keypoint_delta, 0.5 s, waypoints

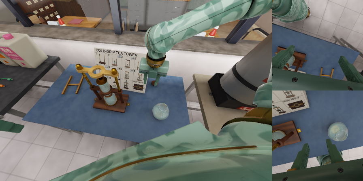R 72 348 289, 0 100 1, 98 0 -21, 42. L -387 263 58, -1 100 1, -100 -1 7, 110. Base. Camera 636, 0 83 56, 100 0 0

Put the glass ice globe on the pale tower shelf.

R588617430455501478543501522 L500500500495500500504500500 B500500500
